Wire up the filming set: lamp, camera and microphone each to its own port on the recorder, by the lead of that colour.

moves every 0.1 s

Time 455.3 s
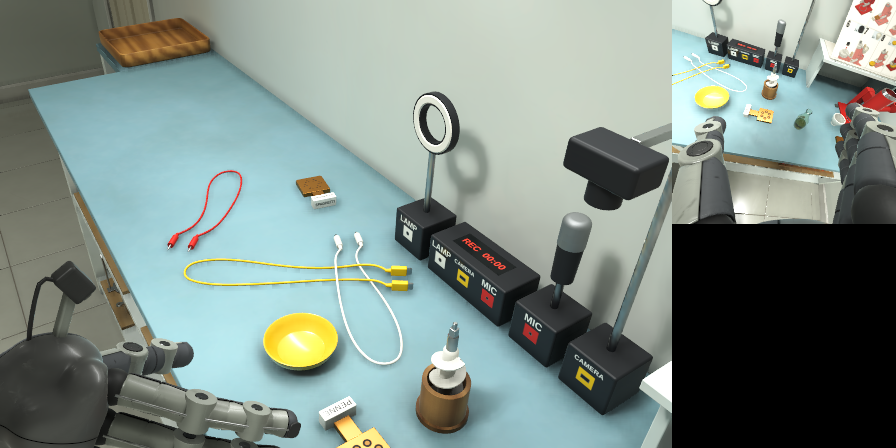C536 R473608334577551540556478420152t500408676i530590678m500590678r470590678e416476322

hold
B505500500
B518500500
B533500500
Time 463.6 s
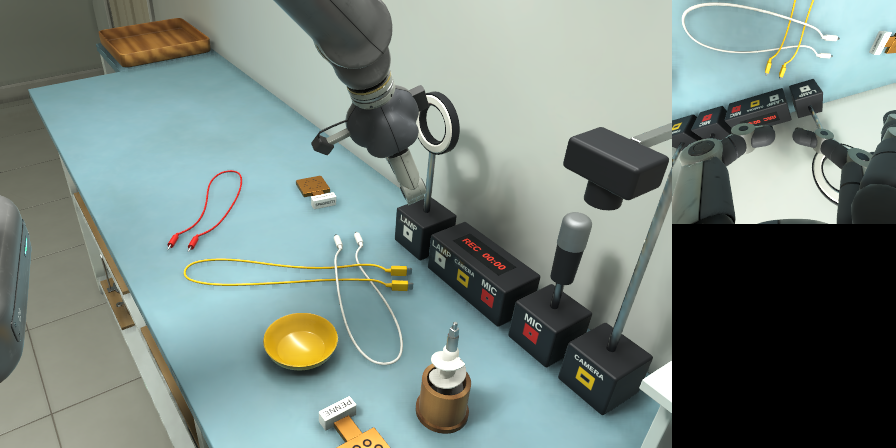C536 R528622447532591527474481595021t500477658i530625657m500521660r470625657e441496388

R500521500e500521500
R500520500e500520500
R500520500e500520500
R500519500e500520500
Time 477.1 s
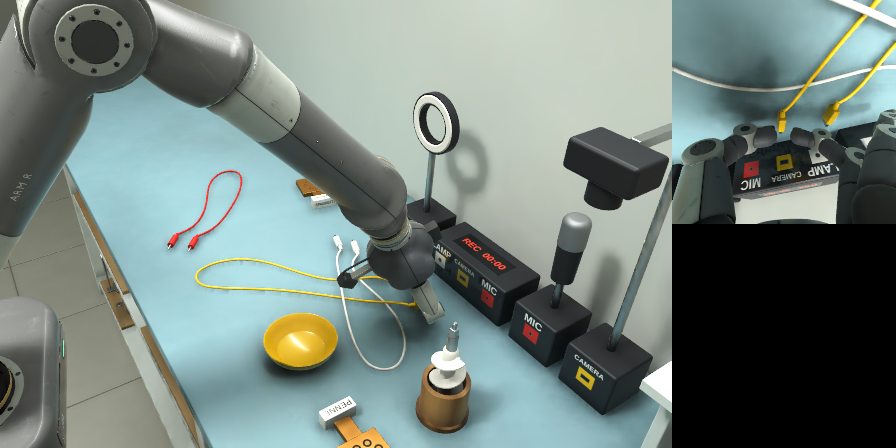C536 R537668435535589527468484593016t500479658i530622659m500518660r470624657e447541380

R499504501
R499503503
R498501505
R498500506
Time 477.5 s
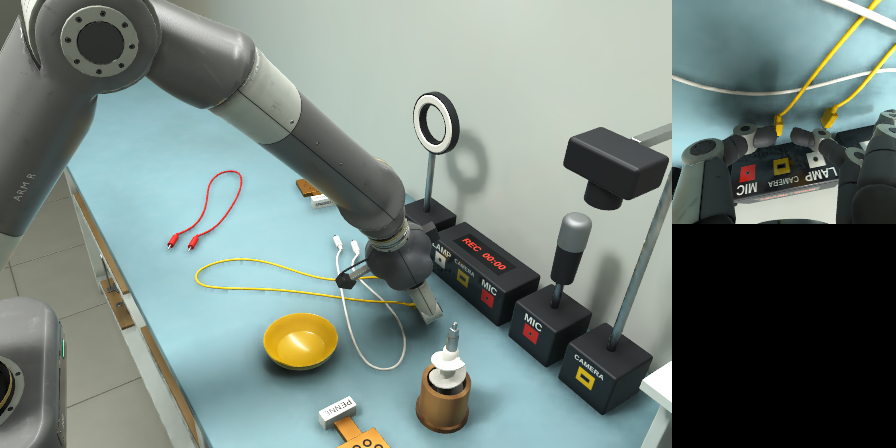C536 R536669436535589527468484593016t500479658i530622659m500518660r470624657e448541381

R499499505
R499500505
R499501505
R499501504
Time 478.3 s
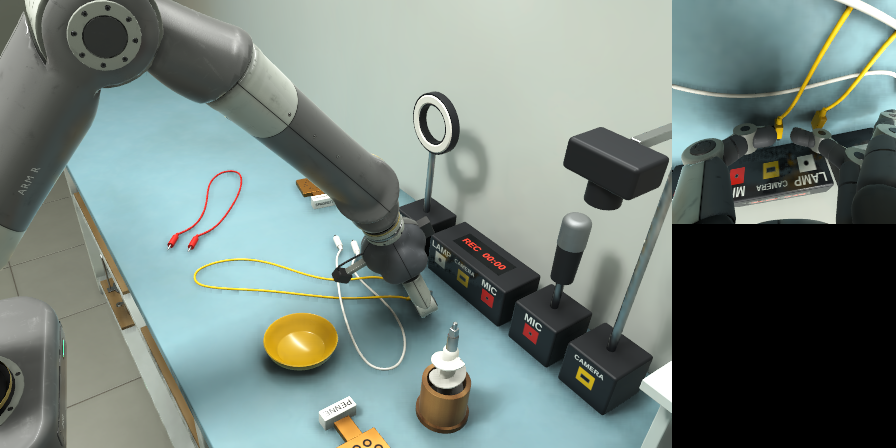C536 R535670440536590526468486594016t500479658i530622659m500518660r470624657e447542385

hold
hold
R501504499499501501500
R502506498499502502500t500504500i500502498m500496500
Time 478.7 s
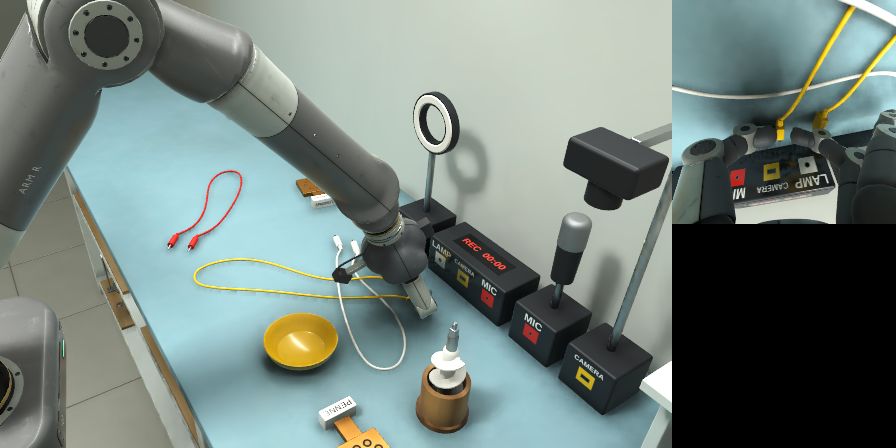C536 R535671440535590525469486594015t500479658i530622659m500518660r470624657e447542386

R502505498t500505500m500495500
Rm500495500
Rt500504500i500503497m500495500
Rt500499500m500498499
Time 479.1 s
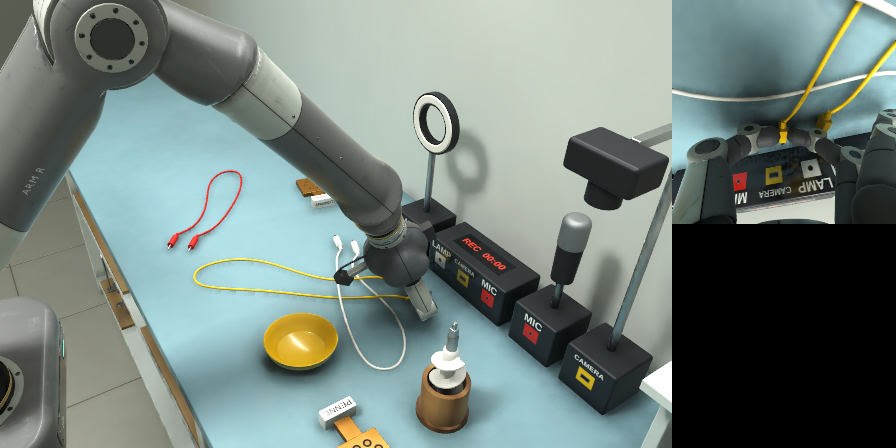C536 R535672439535590524470486594007t500483658i530621660m500513661r470624657e448543387

Rt500501499i500501499m500495497r500497503
Rt500504497i500497502m500492495r500494505
Ri500494505m500492495r500493506
R501499499500499500500t500506497i500493505m500491496r500492506
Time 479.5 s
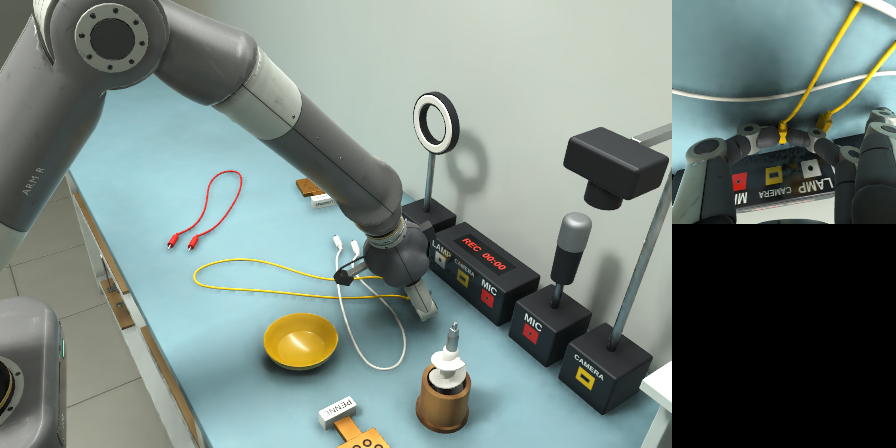C536 R535672439535590524470486594005t500483657i530614666m500512659r470618662e448543387

R501498495500496500500i500495503m500492496r500492506
R502498490499492500500i500496503r500492505
R503497484498487500500i500493504r500492505
R504497480498484499500r500492505
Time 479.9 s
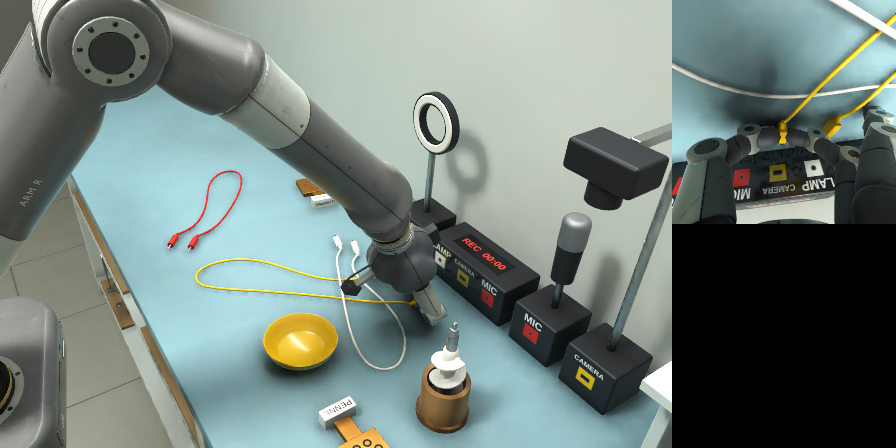C536 R536671434531591527456488589005t500484657i530606671m500512659r470608669e450543380

R506497476499485499500i500496502r500492505
R508498474500486500500i500495503m500491496r500492505
R509499474500487500500i500494503r500492504
R509500477500489500500r500492504
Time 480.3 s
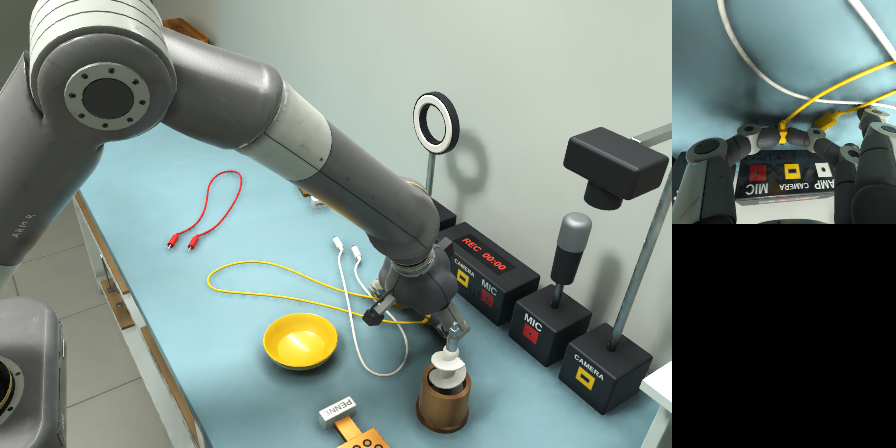C536 R539670423526591533439490578005t500484657i530602673m500512660r470599674e455544365

R505501493500490500500
R501502509500491500500i500495502
R498503521500493500500
R497504527500495500500i500495502e505506516
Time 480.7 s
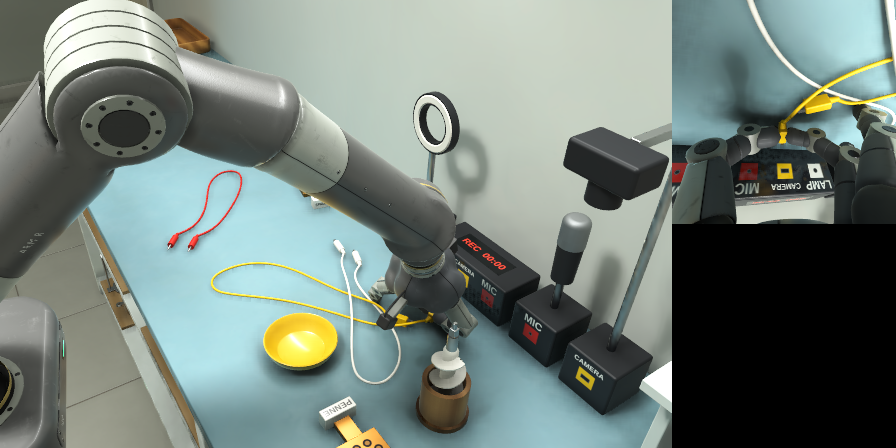C536 R540671428521591536429488570005t500484657i530598675m500512660r470595676e458548361

R497505525
R498505519i500497501
R499505510t500503499i500504498m500495497r500508496
R500504504499501498500t500499500i500516491m500501499r500517491
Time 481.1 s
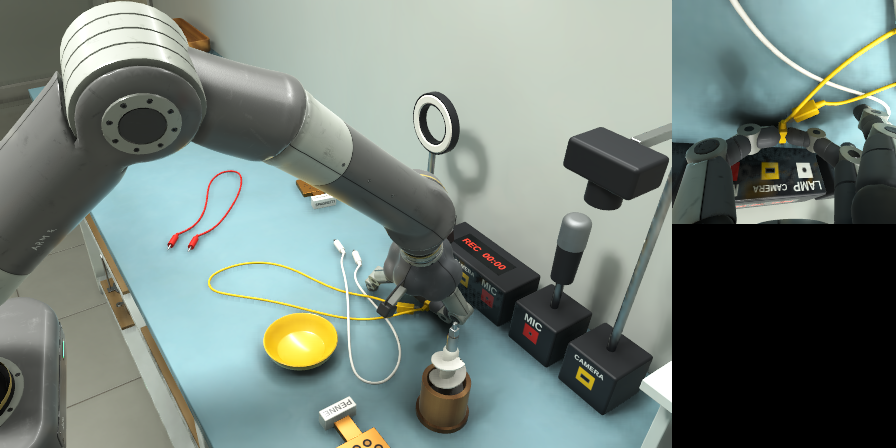C536 R539671433519591537428487568005t500483657i530600673m500512660r470599674e460549365

Rt500496500i500524485m500506500r500522487
Rt500496500i500520486m500506500r500519487
Rt500496501i500512490m500505501r500513490
Rt500498501i500506495r500508493
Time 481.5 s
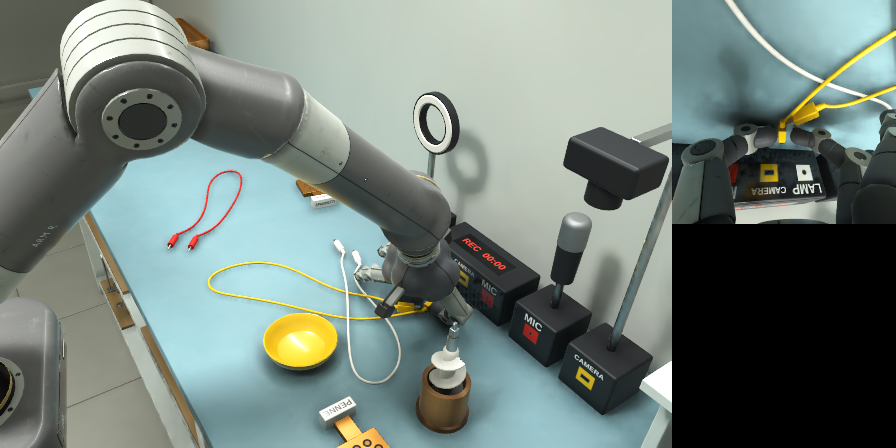C536 R539672434521591536428489569016t500479658i530623658m500518660r470622660e459549366

Rm500501500
R499499501
R499494501t500501500
R500489500501501501500
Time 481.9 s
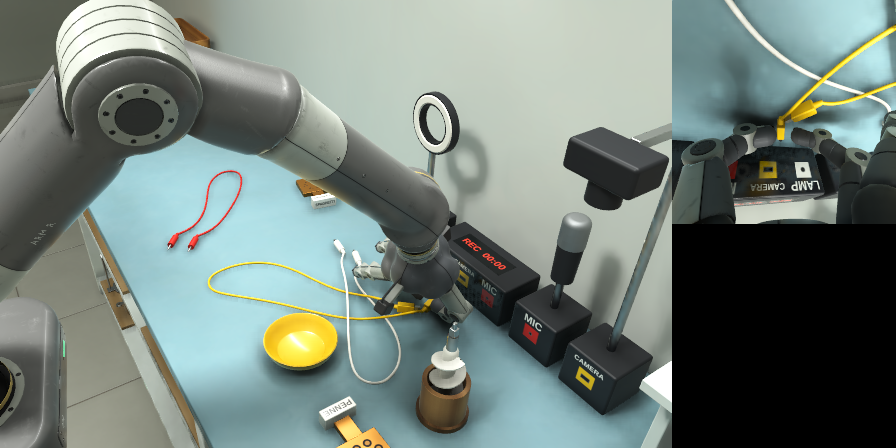C536 R539670434521591536429489569016t500479658i530625656m500519660r470624657e459548367

R498484501504505503500
R497483503506509504500
R497485503506509504500
R497490503505507504500
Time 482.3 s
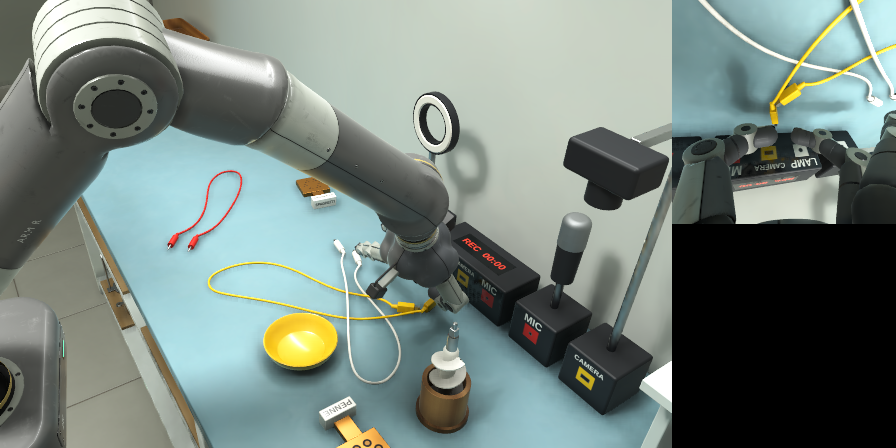C536 R538664435521589541438479576016t500480658i530625656m500519660r470625657e456545364

R498496502503504502500
hold
hold
hold
R498500499500504502500t500499500
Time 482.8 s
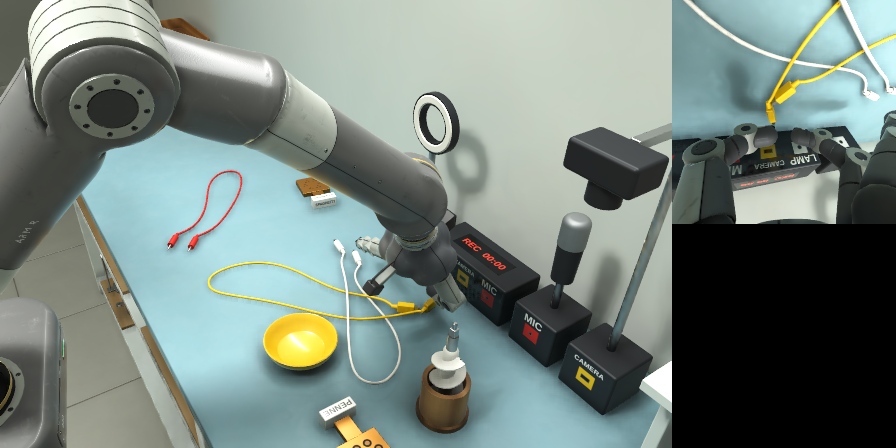C536 R538663436521588542440478577016t500480658i530625656m500519660r470625657e455545363

R496501499499508504500
R493503499497512505500
R492504499496515506500
R491503498496516506500
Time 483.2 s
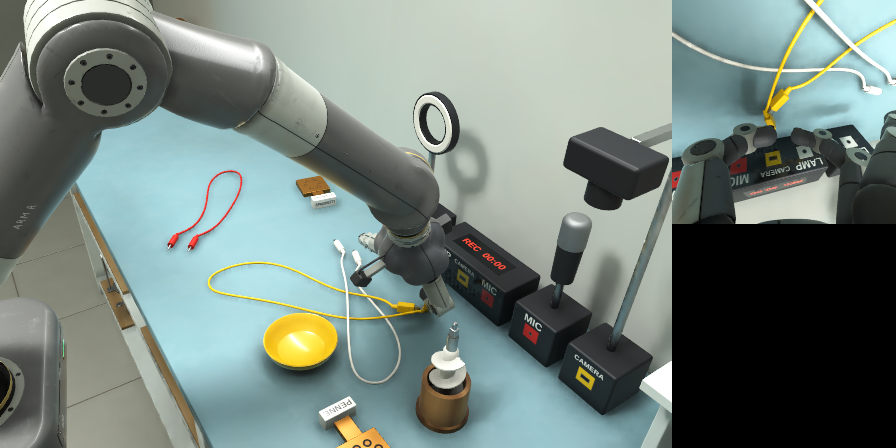C536 R535664435521591536456476587017t500479658i530625656m500519660r470625657e452543370

R491503498496517506500
R491503498496517506500
R492503498496516507500
R492504498497515507500
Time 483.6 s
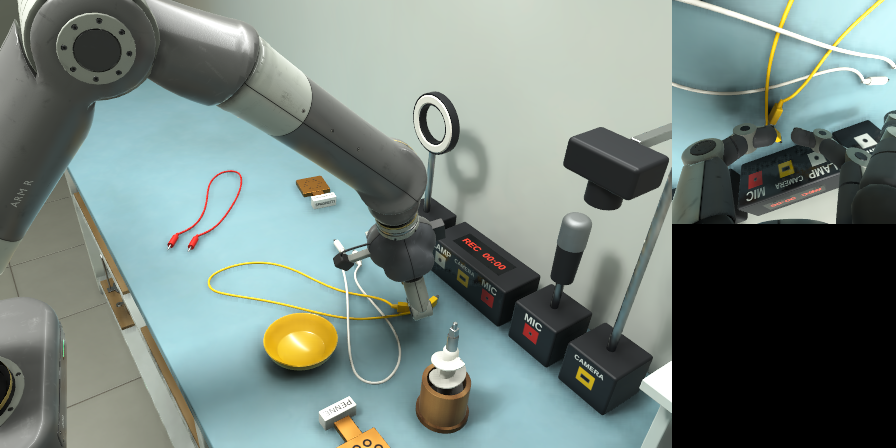C536 R531666434519595525482478596017t500479658i530625656m500519660r470625657e448541378

R493505498497514506500
R495509499497510504500
R497511500498505502500
R499511500
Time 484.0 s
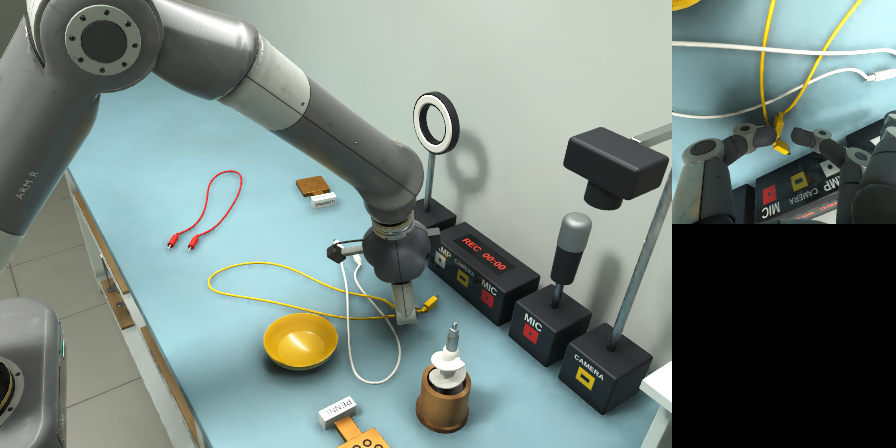C536 R529669433516597519498481598017t500479658i530625656m500519660r470625657e448542384

R500508500
R500504500
hold
Rt500505500m500496500
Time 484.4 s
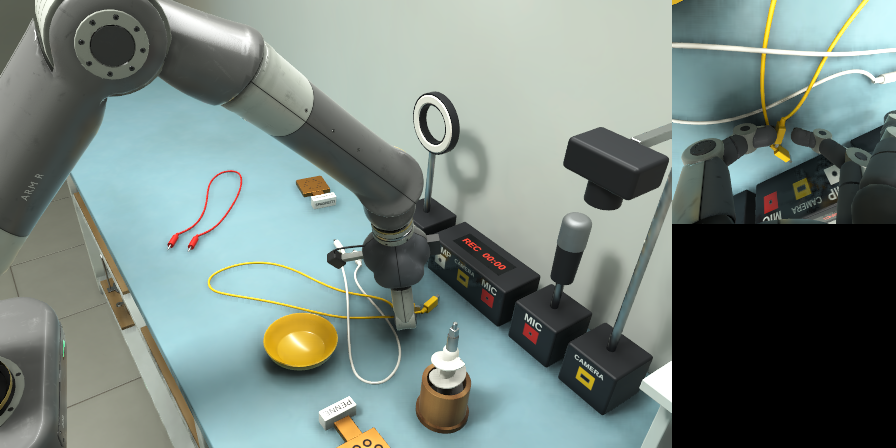C536 R529672433516597519498481598017t500479658i530625656m500519660r470625657e449543384

Rm500495500
Rt500505500
Rt500504500m500495500
Rt500504500m500495500
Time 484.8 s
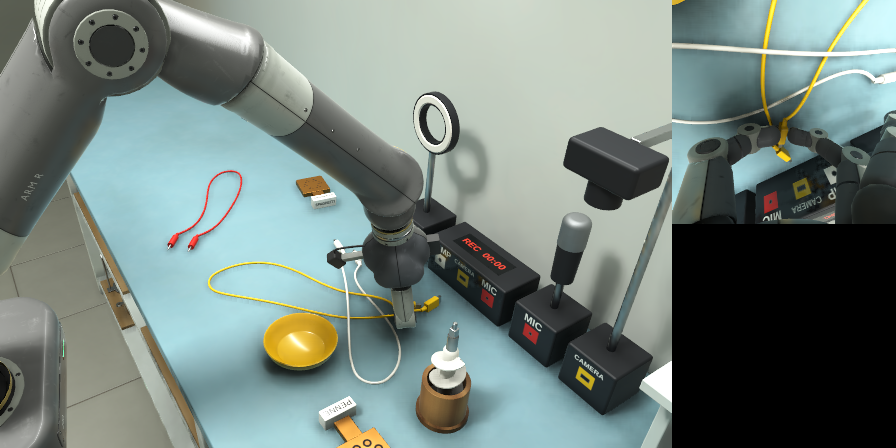C536 R529671433516597519498481598007t500484658i530625656m500514660r470625657e449543384

Rt500500499i500499501m500498499
R500501500t500503498i500496504m500494497r500496503
Rt500506496i500493506m500490495r500493506
R499500500i500493506m500490495r500492506
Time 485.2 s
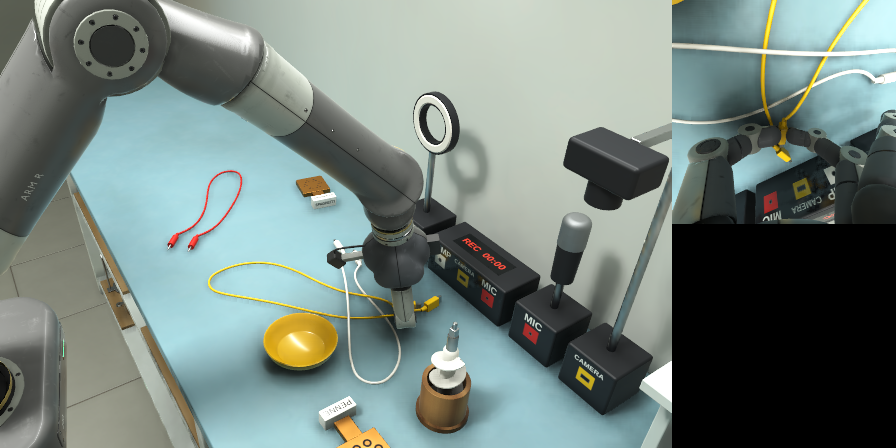C536 R529671433516597519498481598005t500484658i530622660m500512660r470621660e449543384

R498499504500496499500i500492506r500492506
R496498508500492498500i500492506r500492506
R495497511499487498500i500492506r500492505
R495497513499484497500t500507496i500492505m500491495r500492505
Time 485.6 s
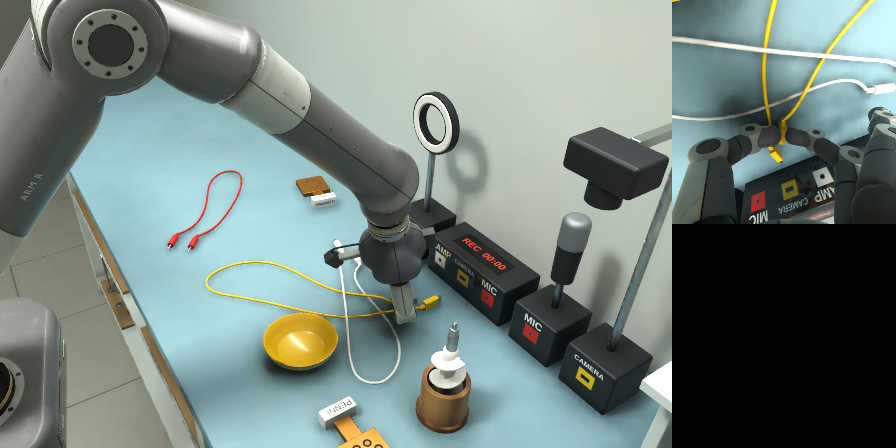C536 R527671436516596521486482597004t500484658i530612667m500511660r470611667e449543383

R497498513500483498500i500492505r500492505
R498499513500482500500t500504498i500495503m500495498r500493504
R499500513500482500500r500497502
R500501513500482500500i500501499r500502499
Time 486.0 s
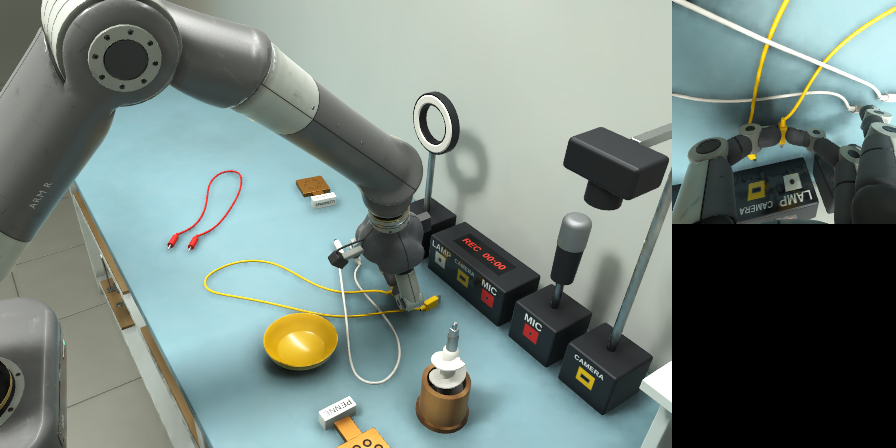C536 R526670442512596524460483590004t500484658i530605672m500512660r470603672e452545382

R502501514501482500500i500503498r500505497
R506502515501484500500i500504497r500505497
R507502515500489500500
R507502513500493500500t500503498m500496498
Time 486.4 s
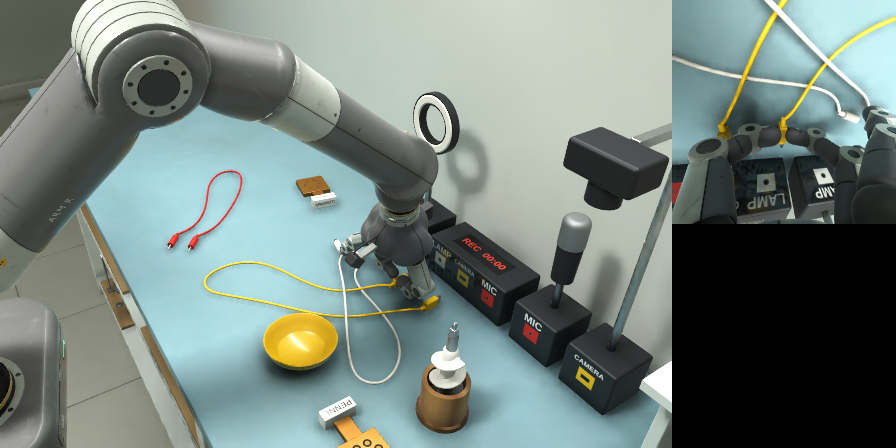C536 R528671449506596526440482578004t500484658i530608669m500512660r470608669e458550381

R504501507500496500500t500501499i500499501m500499499r500499500
R502501502t500499500m500501500r500498501
Rt500498500m500502500
Rt500496500m500503500
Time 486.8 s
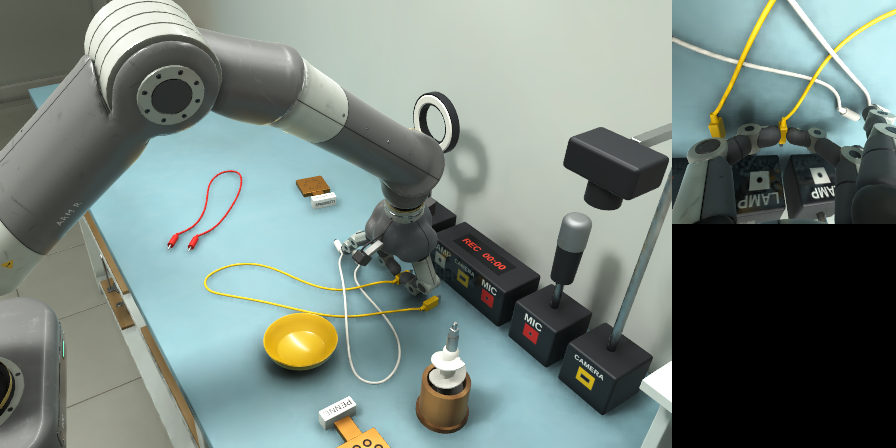C536 R529671451505596526438482576007t500483658i530607670m500513660r470607670e459552382

Rt500495500m500504500
Ri500508494m500505500r500509495
Rt500498500i500513491m500503500r500512492
Ri500513490r500513491
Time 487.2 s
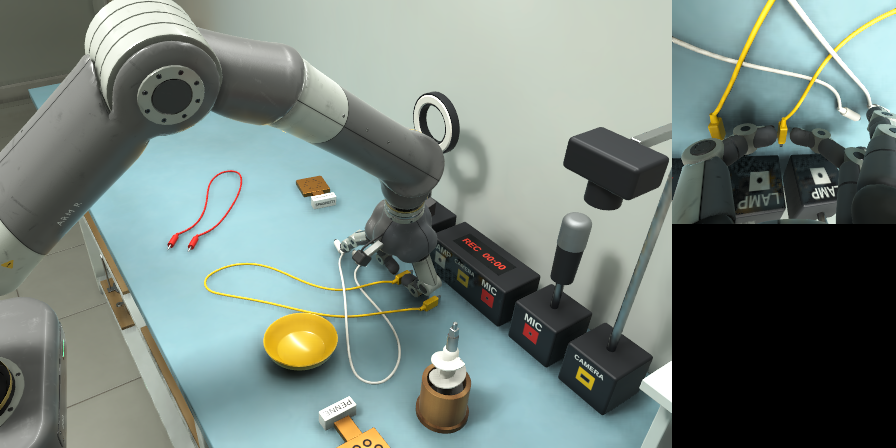C536 R529671451505596526438482576016t500479658i530614665m500518660r470614666e459552382

Ri500509493r500509493
R500499500i500504496r500506495
R500494499
R501488498501500500500t500501500i500504496r500502498
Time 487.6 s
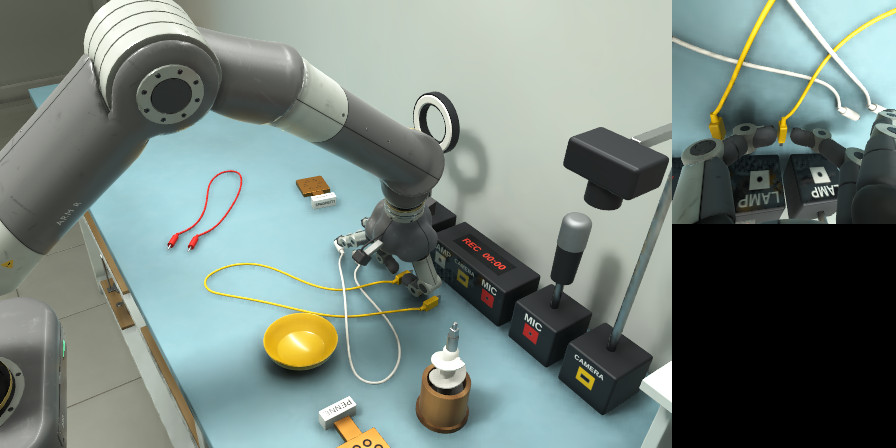C536 R529671451505596526438482576016t500479658i530620661m500518660r470623659e459551382

R504484491504501498500i500503497
R509484483507501496500
R514487475510501495500i500503497r500503497
R517490471512502494500i500503497e498493462
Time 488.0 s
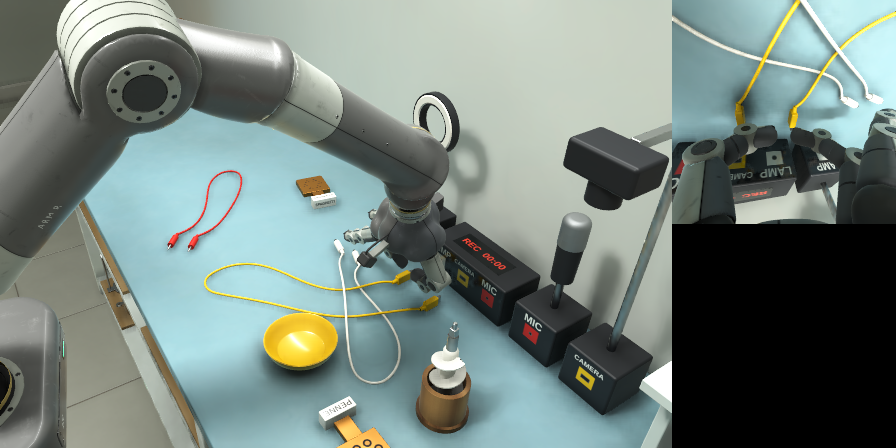C536 R533664444510593535438479575015t500480658i530619662m500518660r470622659e457547372

R515493475511502495500i500503497
R509495484507501496500i500506494
R505499493504501498500i500507494
R501500498
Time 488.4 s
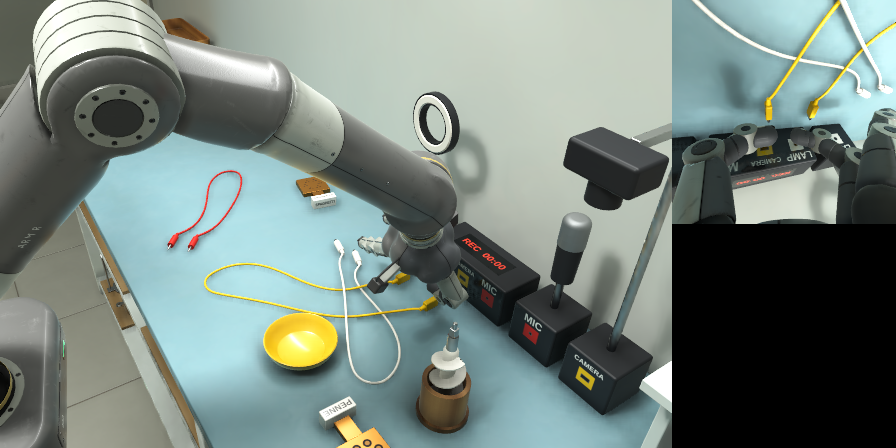C536 R538662437517588545438474574015t500480658i530619662m500518660r470622659e456546362

R500500500500500500500i500505496
Ri500502498
Ri500501499
hold
hold
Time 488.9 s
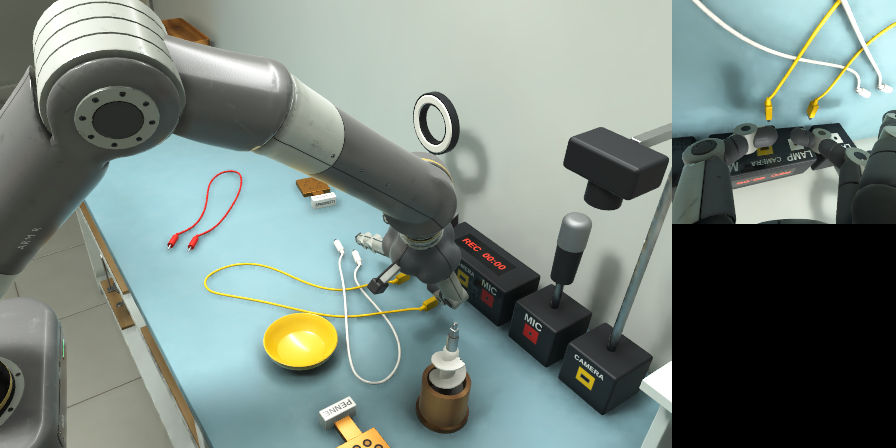C536 R538662437517588545438474574015t500480658i530624657m500518660r470622659e457546362

R500504500500503500500
R501508500500507500500
R501513501500510500500
R501514502500511499500
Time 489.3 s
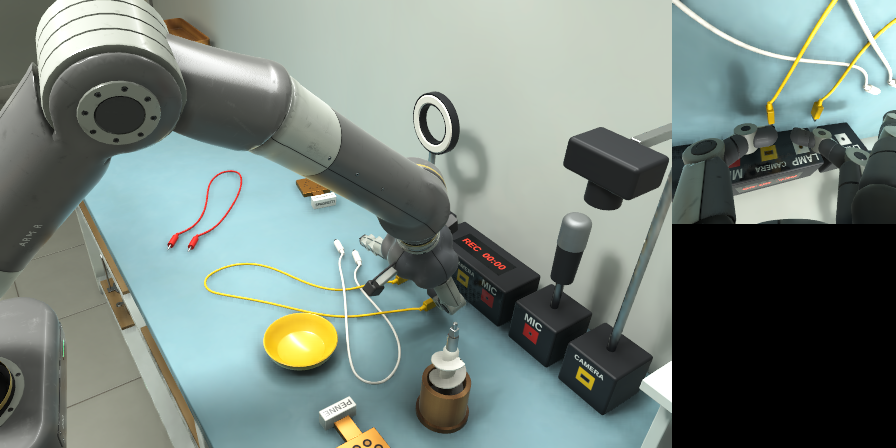C536 R538665437521588544445474579015t500480658i530625657m500518660r470622659e456546364

R501511501500507499500
R500506501500503500500
R500505500
R499505501t500499500
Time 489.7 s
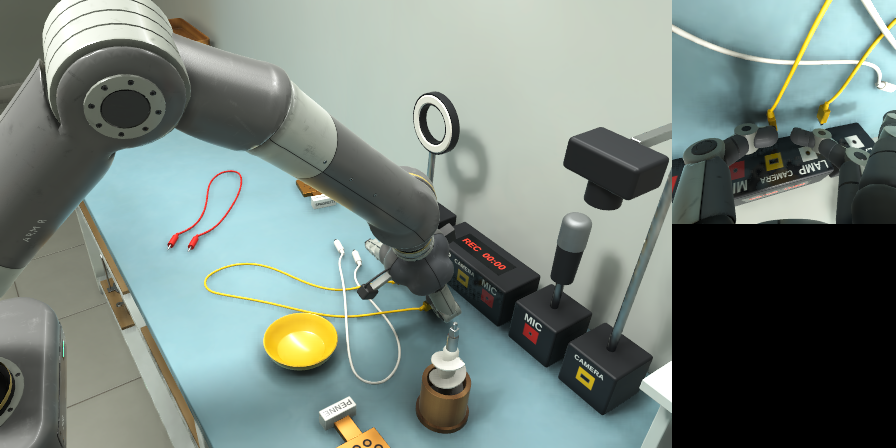C536 R539668437525587542451474583014t500481657i530625657m500518660r470622659e457546366

R497504503
R495503504t500498502
R494503506499500500500t500498502
R495503506498500499500t500497502
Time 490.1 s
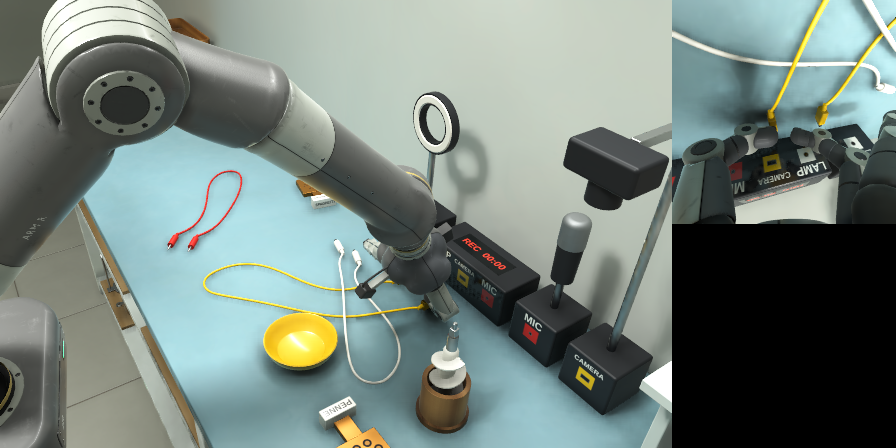C536 R538668438525588541451475583014t500481656i530625657m500518660r470622659e456546367

R496503506t500497503
R495504506499499500500
R495505505498499499500
R495506506498500499500t500498503
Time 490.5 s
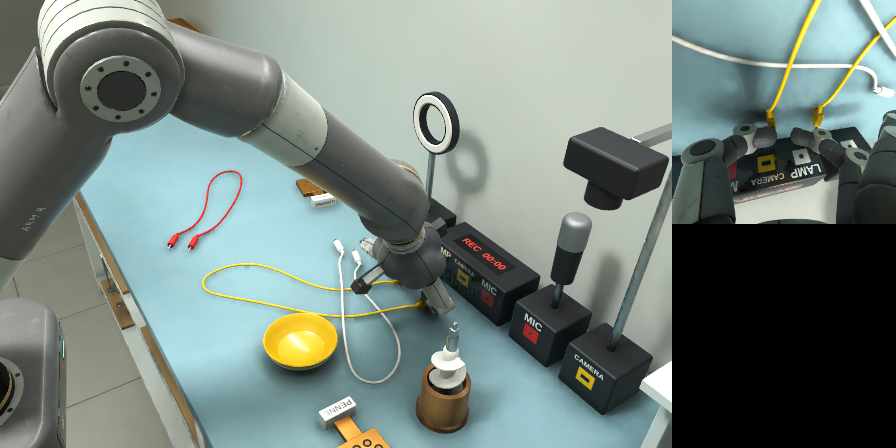C536 R537668439527588539450479584016t500479657i530625657m500518660r470622659e454545371

R495507506498500500500
R495508506499500500500
R496509505499500500500
R495509505499500500500
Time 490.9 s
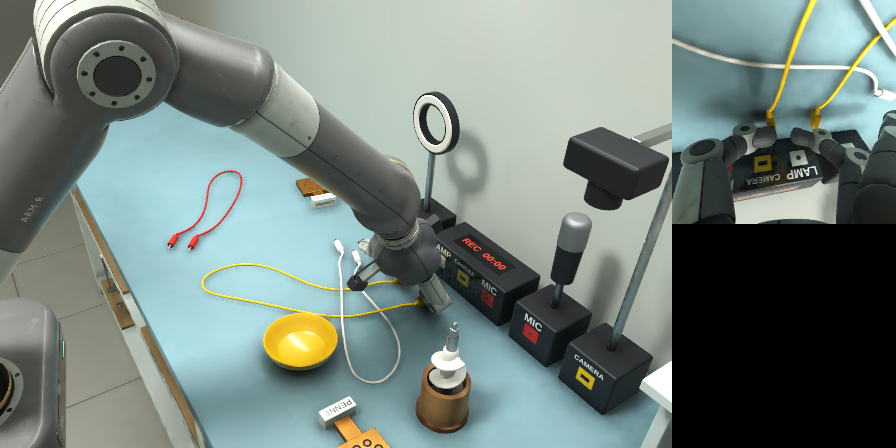C536 R536668440529589536450482585016t500479657i530625657m500518660r470622659e453544374

Rt500499504
R496509504500499501500
R498509502
hold
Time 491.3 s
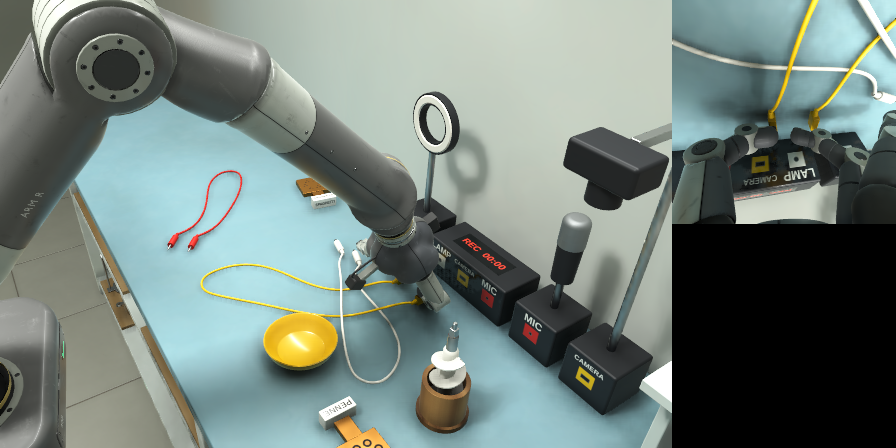C536 R536669441529589535449484585014t500481657i530625657m500518660r470622659e452544376

Rt500496505
hold
R498508502
R499504501t500495505
R500500500
R501497499500500501500t500495505
R502495497499500501500
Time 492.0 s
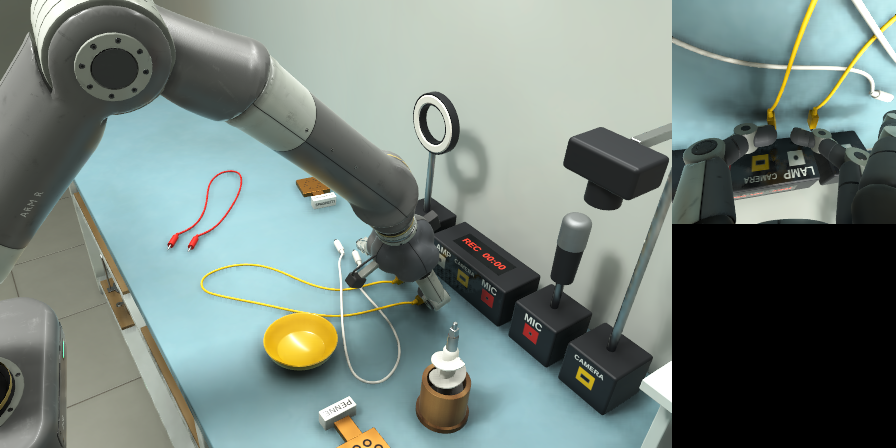C536 R536668441528590534450484585017t500478660i530625657m500518660r470622659e452543376

R505494491495499503500t500497502
R508494484490498506500t500501498
R508496484490498507500t500503496
R507498487492499506500
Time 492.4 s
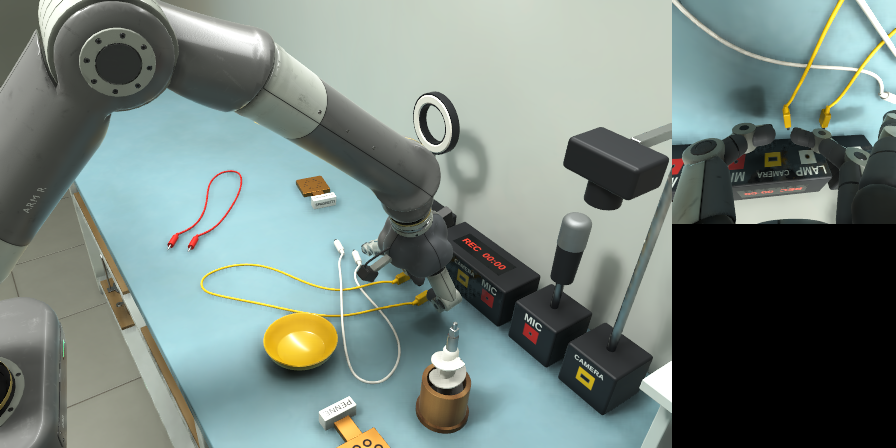C536 R538666435521595525449489585017t500478660i530625657m500518660r470622659e452544379

R504499492495500504500
hold
hold
hold
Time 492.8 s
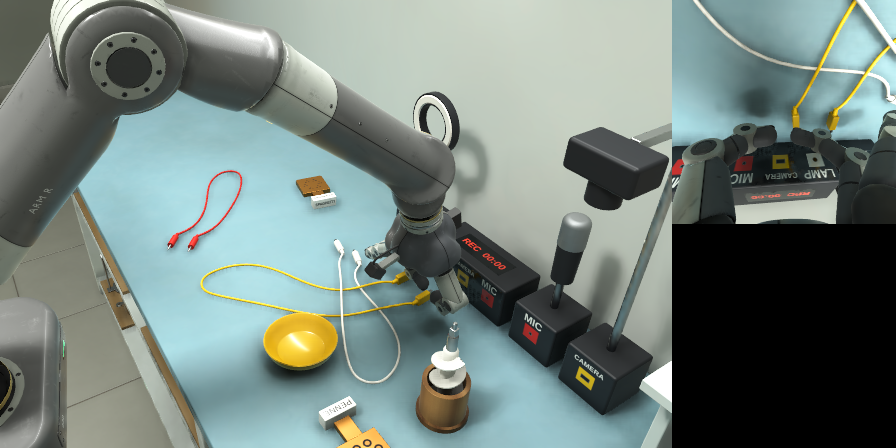C536 R539665433518596521449491586016t500479658i530625657m500518660r470622659e453545380

R500502500500497500500
R500506500500495500500
R501509500500495500500
R501509499500496500500
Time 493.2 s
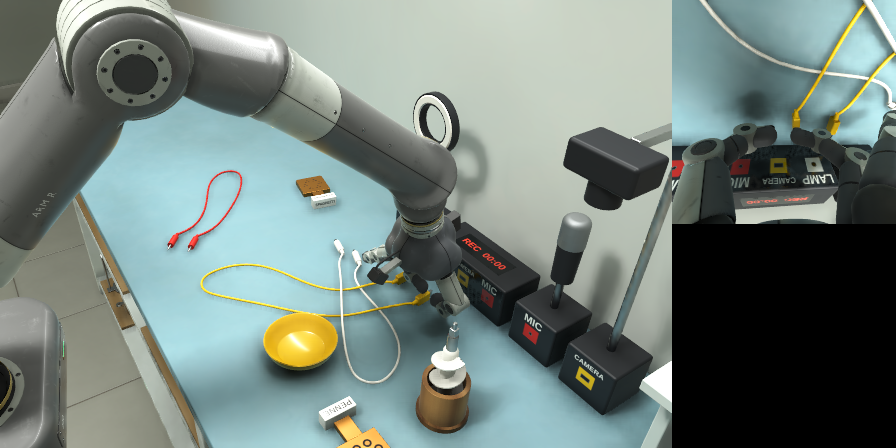C536 R539668433517596522444491582016t500479658i530625657m500518660r470622659e455547379

R501507499500497500500
R500504500
R500503501
R500503500
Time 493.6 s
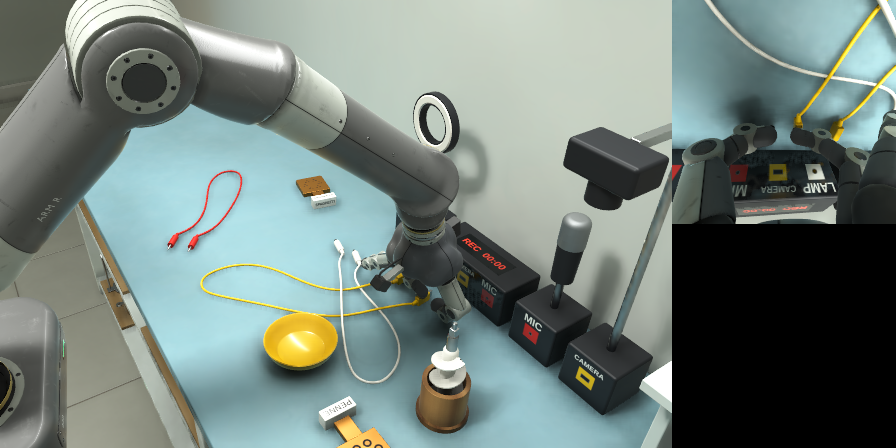C536 R539670433516596522442491581015t500479658i530625657m500518659r470622659e456548379

R501502498
R502501497m500501501
R503501496
R503501496m500501502
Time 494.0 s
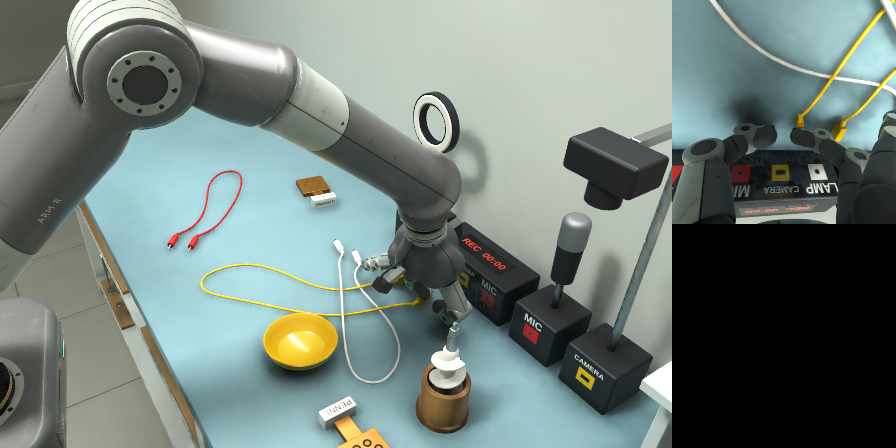C536 R540670432516596522442491581015t500479658i530625657m500518659r470622659e457548378

R503501496
R502501497
R502502497m500501501
R502502497
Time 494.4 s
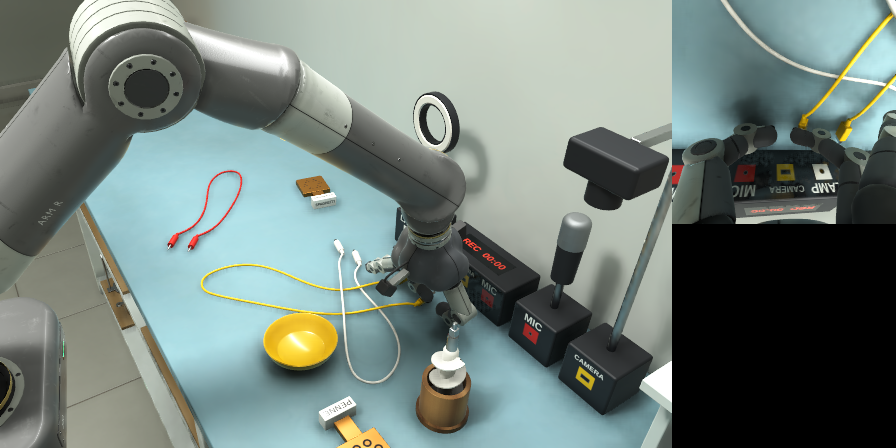C536 R541670431516596522442491581015t500479658i530625657m500518660r470622659e457549377

R502502497m500502501
R502502498
R502502498m500501500
R501503499m500500499
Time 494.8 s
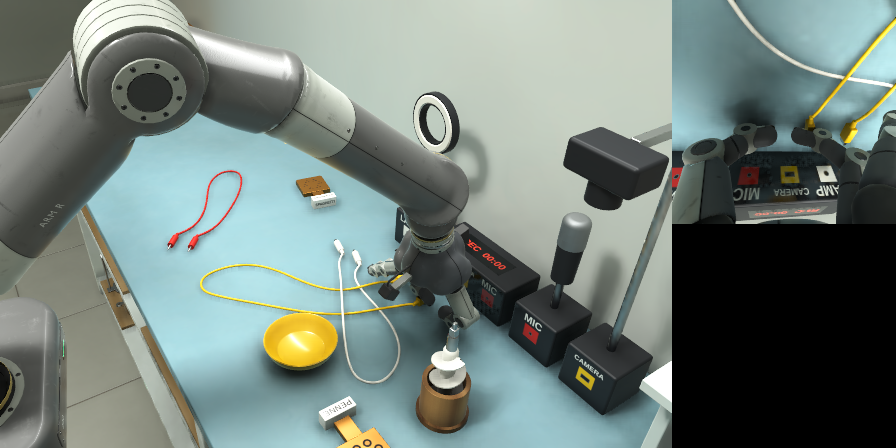C536 R542671429516596522442491581017t500479658i530625657m500519661r470622659e458549377

R501503500
R500503500
Rm500500501
hold
hold
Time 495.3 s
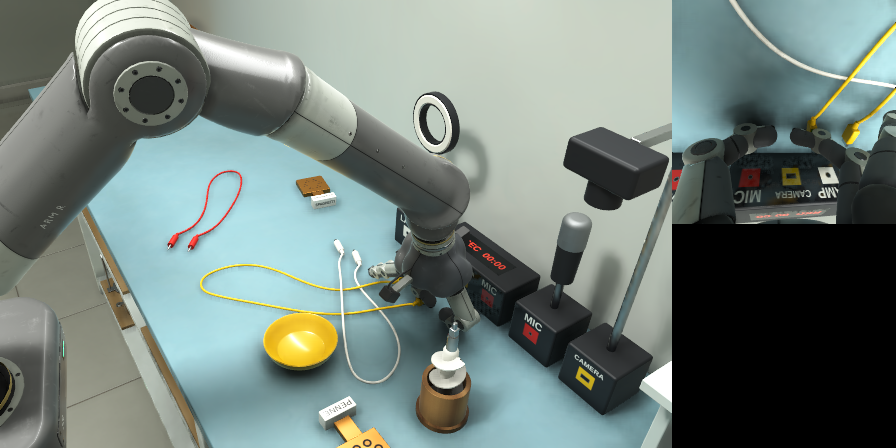C536 R542672429516596522442491581015t500479658i530625657m500517659r470622659e459550377

R500502500m500501502
hold
Rm500502502
hold
hold
Rm500503502
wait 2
R500498501
R499493502
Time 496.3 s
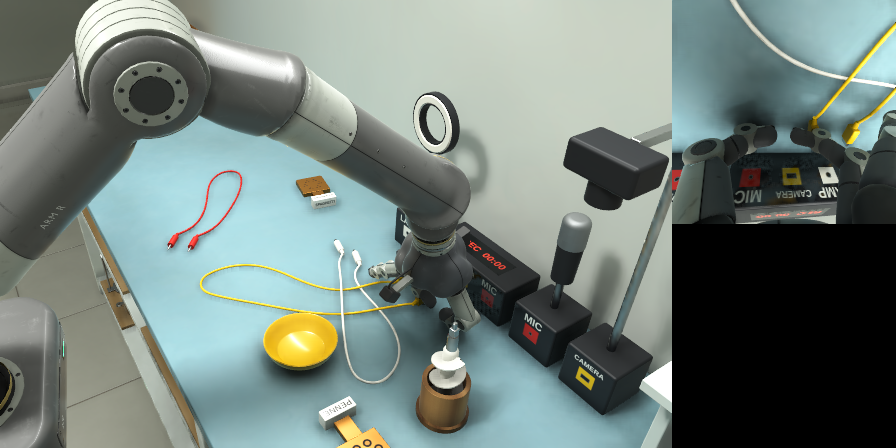C536 R542671429516596522442491581016t500479658i530625657m500519661r470622659e458550377

R497489505499498502500
R494488509498495505500m500499499
R492492514497494507500
R490498518497494508500
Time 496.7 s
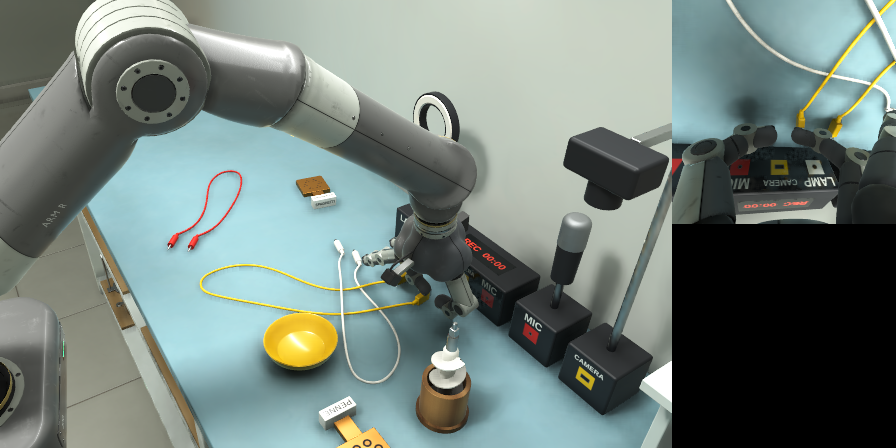C536 R540667433508598521438489578016t500479658i530625657m500519661r470622659e459550379

R491504514498496506500
R494509508500498503500e504506508
R497508503
R499507501
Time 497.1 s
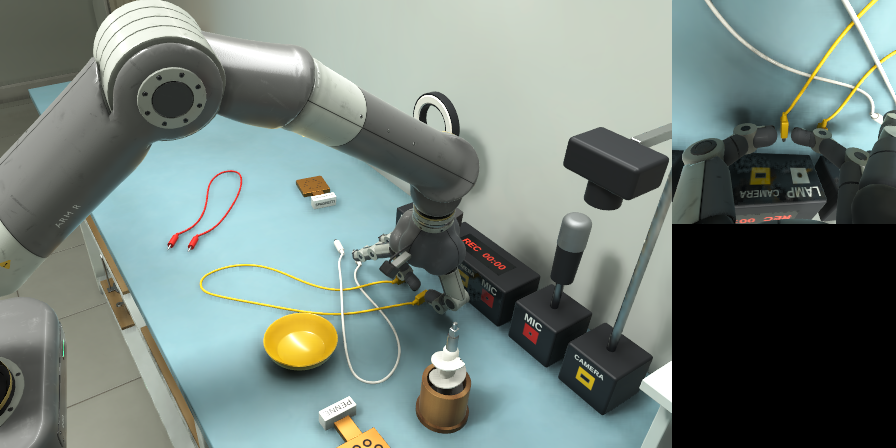C536 R537670437502598520436486575016t500479658i530625657m500519661r470622659e461553382

hold
hold
hold
Rt500505500m500494500r500502498
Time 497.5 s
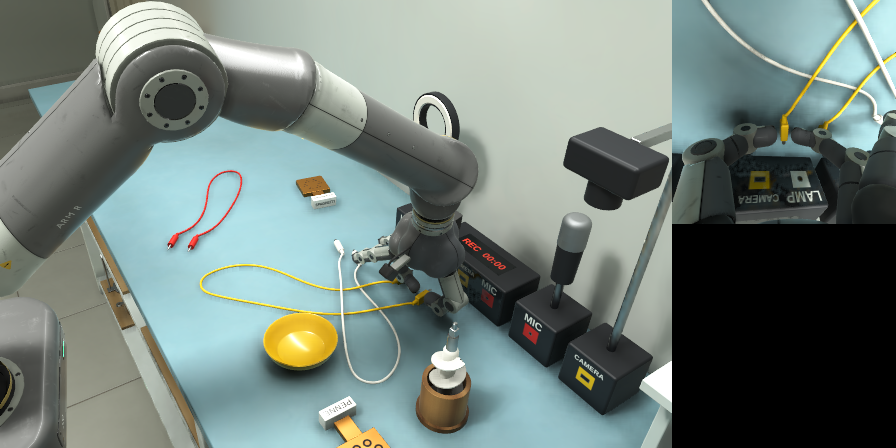C536 R537671437502598520436486575016t500479658i530625657m500519661r470622659e461553382

hold
Rm500494500
Rt500504500m500494500r500503497
Rt500504500m500494500
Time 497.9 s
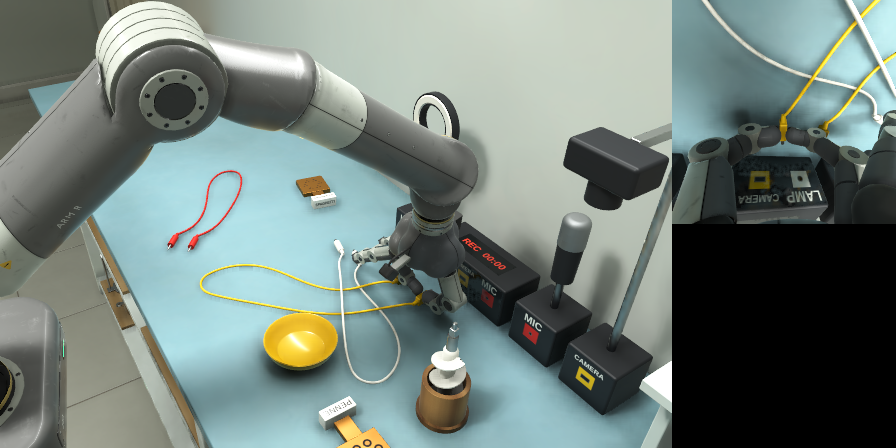C536 R537671437502598520436486575004t500484658i530625657m500512661r470621660e461553382

Rt500499499m500499499
Rt500501498i500498501m500496496r500503497
Ri500495504m500494496r500500499
R501501499502500503500t500503499i500493506r500498501
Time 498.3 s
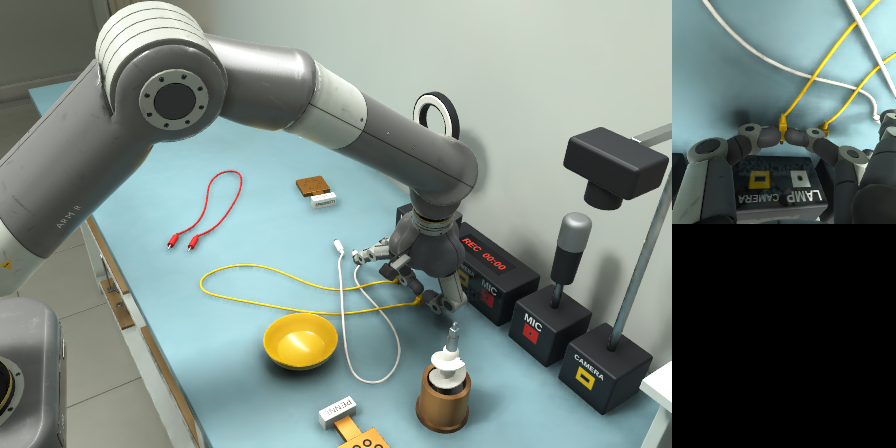C536 R537670437502598520436486575003t500484658i530621660m500510660r470618663e461553382

R502501497508500508500i500493506r500498501
R504500495511500510500t500504498i500492506m500494497r500499501
R504500495512500510500i500492506m500493497r500499500
R502500498511500509500t500504497i500492505r500499500
